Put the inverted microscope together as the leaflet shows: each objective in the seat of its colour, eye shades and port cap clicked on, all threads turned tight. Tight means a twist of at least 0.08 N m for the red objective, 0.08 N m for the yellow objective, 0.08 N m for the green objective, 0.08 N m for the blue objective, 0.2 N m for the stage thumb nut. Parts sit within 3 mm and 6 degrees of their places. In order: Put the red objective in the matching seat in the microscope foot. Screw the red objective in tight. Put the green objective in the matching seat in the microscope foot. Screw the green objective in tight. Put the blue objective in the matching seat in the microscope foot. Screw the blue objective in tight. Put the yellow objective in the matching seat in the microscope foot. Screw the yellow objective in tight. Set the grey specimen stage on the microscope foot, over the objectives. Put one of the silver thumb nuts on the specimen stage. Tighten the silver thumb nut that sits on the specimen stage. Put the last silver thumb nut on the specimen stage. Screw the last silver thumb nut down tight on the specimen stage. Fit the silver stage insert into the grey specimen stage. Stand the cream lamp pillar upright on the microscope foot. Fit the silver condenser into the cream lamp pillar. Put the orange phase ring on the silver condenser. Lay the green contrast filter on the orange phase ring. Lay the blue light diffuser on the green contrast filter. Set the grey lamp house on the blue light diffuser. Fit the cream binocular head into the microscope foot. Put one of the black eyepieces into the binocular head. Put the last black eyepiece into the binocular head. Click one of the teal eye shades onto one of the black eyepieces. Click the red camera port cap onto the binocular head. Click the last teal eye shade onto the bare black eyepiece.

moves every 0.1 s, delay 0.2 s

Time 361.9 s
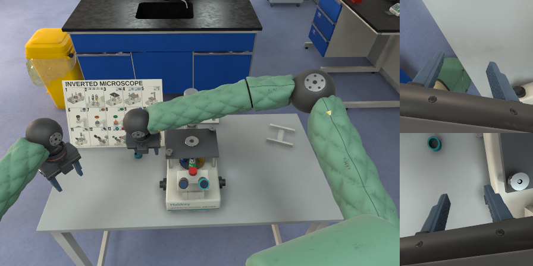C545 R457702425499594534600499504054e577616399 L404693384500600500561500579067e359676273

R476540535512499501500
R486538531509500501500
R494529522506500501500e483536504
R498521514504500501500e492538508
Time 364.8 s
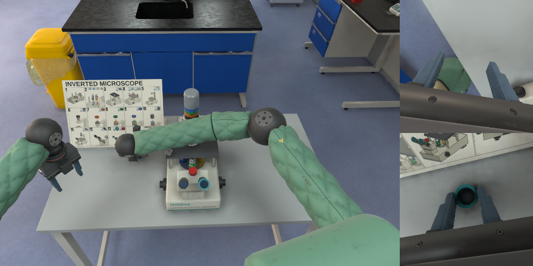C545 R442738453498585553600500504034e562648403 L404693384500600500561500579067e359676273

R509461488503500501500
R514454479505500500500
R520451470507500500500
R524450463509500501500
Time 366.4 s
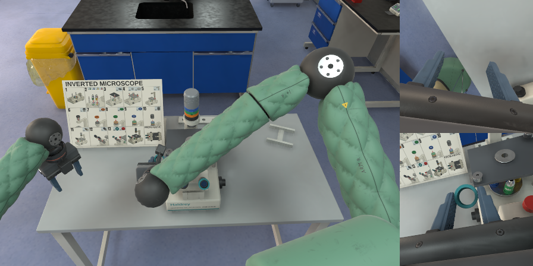C545 R479679394496545589600500504034e581584381 L404693384500600500561500579067e359676274

R535494456508501500500e489487484
R532502465506500500500e487494489
R521510482504501500500
R511513497502501500500
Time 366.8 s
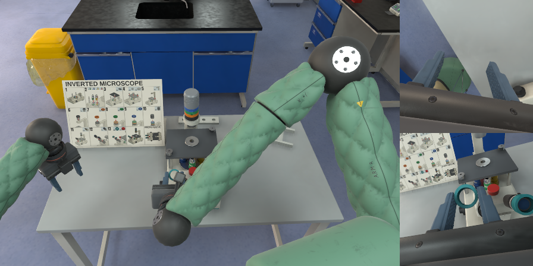C545 R493675374496533594600500504034e579577373 L404693384500600500561500579067e359676274

R505511503
R502504501
hold
hold
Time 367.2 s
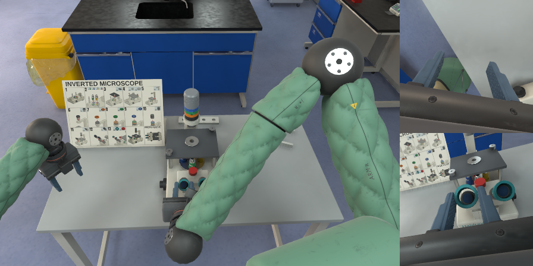C545 R497679373497531595600500504034e576579374 L404693385500600500561500579067e359676274

hold
hold
hold
R501500499
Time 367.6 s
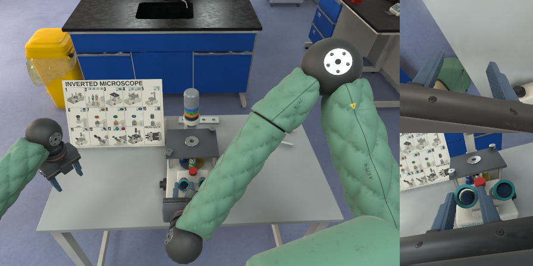C545 R497679373497531595600500504034e576579374 L404693384500600500561500579067e359676274

hold
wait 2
R501499500
R501501501
R500502502
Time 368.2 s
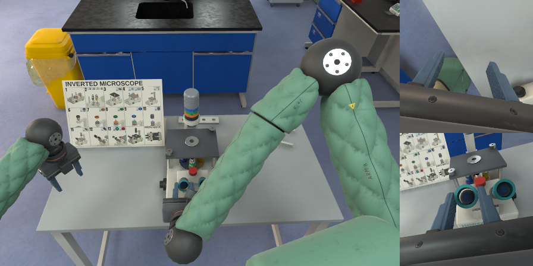C545 R497680373497531595600500504034e576579374 L404693384500600500561500579067e359676274

R500503502
R500503502
R500503502
R501503502
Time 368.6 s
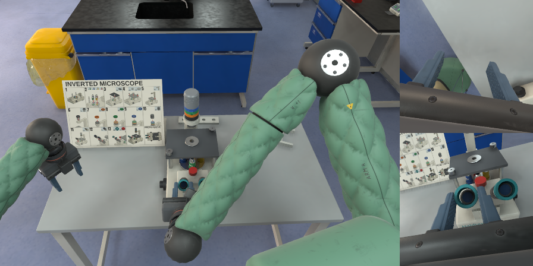C545 R496681374497531595600500504034e575580375 L404693384500600500561500579067e359676274

R501503502
R501503502
R501502503
R501502503
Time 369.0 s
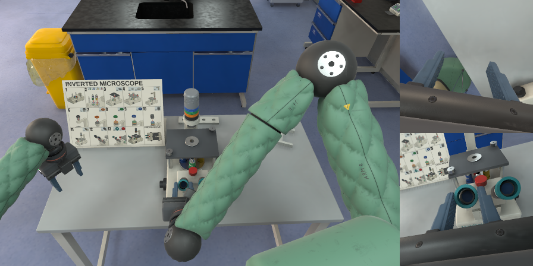C545 R496683375497531595600500504034e575581375 L404693384500600500561500579067e359676274

R501502502
R501503502
R501503502
R501503502
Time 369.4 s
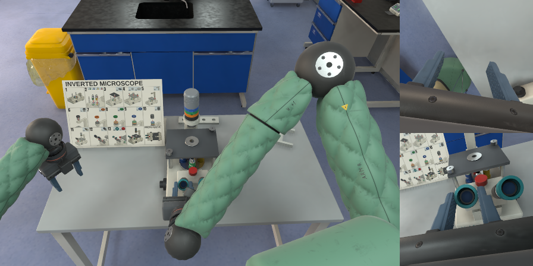C545 R496685377497531595600500504034e575582376 L404693384500600500561500579067e359676274

R501503503
R501504504e497504501
hold
R501503503
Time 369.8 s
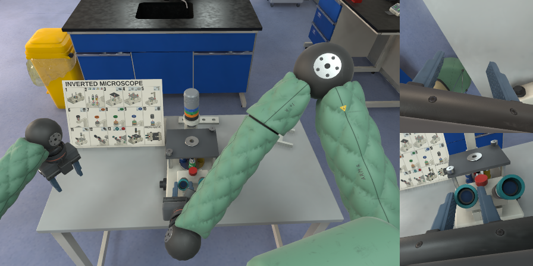C545 R496685377496530595600500504034e574582376 L404693384500600500561500579067e359676274

R501502502
R501501501
hold
hold
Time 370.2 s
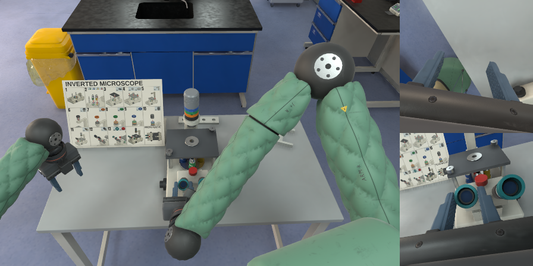C545 R496685377497530595600500504034e574582376 L404693384500600500561500579067e359675274

hold
R501498499500500500500
hold
hold
hold
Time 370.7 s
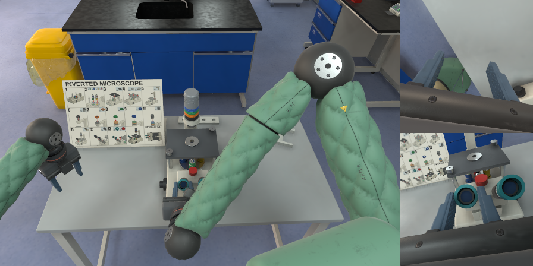C545 R496685377497530595600500503034e574582376 L404693385500600500561500579067e359676274

R501499499500500500512
hold
hold
hold
R502498498
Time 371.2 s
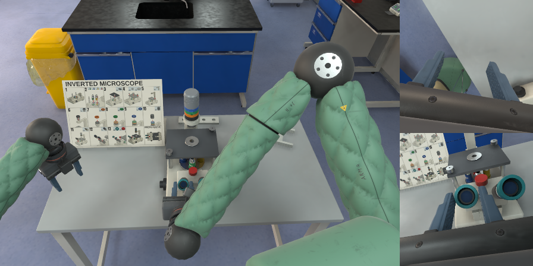C545 R496685377497531595600500503046e574582376 L404693384500600500561500579067e359676274

R502497492
R503495484
R506492480498500500500
R512490482497500500500
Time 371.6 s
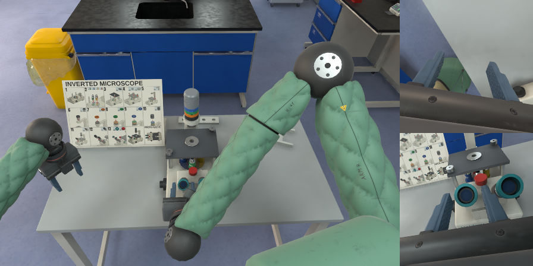C545 R496684373497531595600500504046e573582375 L404693384500600500561500579067e359676274

R525488491493500500500
R539488502488500499500e557496517
R547490511483500499500e576491515
R547493514480501499500e582497515
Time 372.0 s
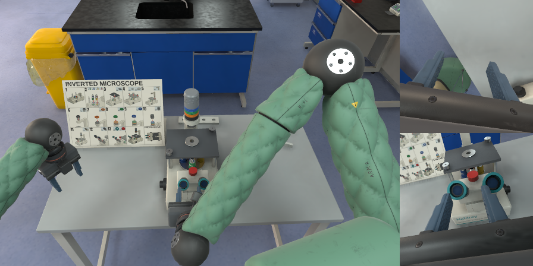C545 R505680370497540591600499504046e587580378 L403693384500600500561500579067e359676274

R545495513478501499500e587510519
R542499513478500499500e586522521
R541501513478500499500e584528517
R540502513478500499500e579531513
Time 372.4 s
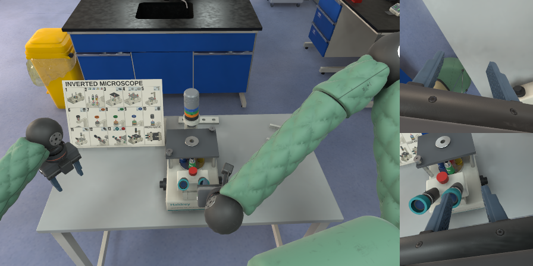C545 R524679376497566575600500504046e624581383 L404693384500600500561500579067e359676273

R539503512478500499500e573534509
R539504512478500498500e568535505
R539506512478500498500e563538502
R540507513478500499500e560540499
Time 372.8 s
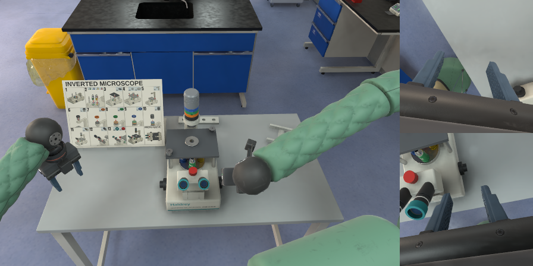C545 R543681382498588547600500504046e657594385 L404693384500600500561500579067e359677273

R542509514478500499500e557541497
R545511515478500498500e554541494
R544514514480500498500
R543517515482501499500
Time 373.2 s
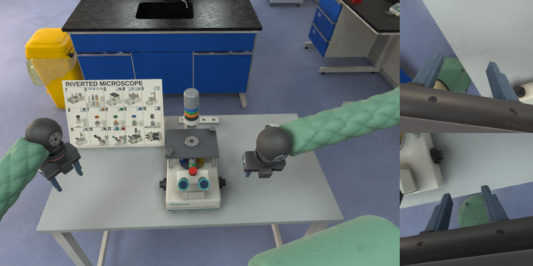C545 R560685388499598517600500504046e683610382 L404693385500600500561500579067e359677273

R533517511487500499500
R522515508492500499500
R511509503
R505504501499500500500
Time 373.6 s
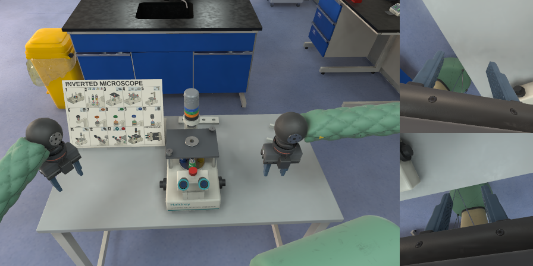C545 R572692392499600501600501504046e697623378 L404693384500600500561500579067e359677273

hold
hold
hold
hold
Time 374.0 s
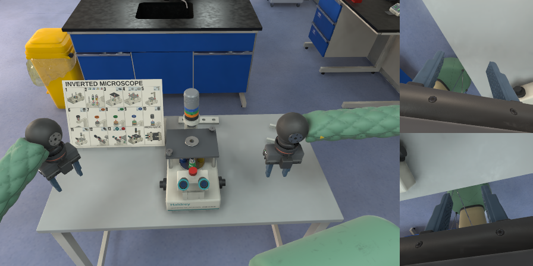C545 R573693392499600500600501504046e698625378 L404693384500600500561500579067e359677273

hold
hold
hold
hold
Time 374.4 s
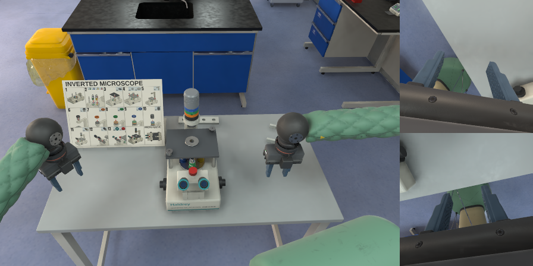C545 R573693392499600500600501504046e698625378 L404693385500600500561500579067e359677273

hold
hold
hold
hold
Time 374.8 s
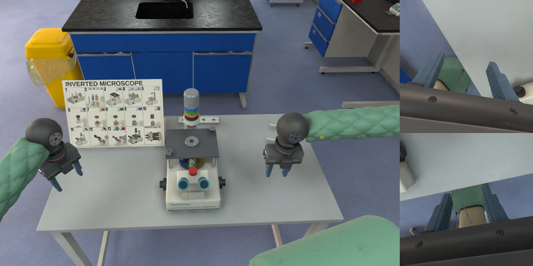C545 R573693392499600500600501504046e698625378 L404693384500600500561500579067e359677273

done
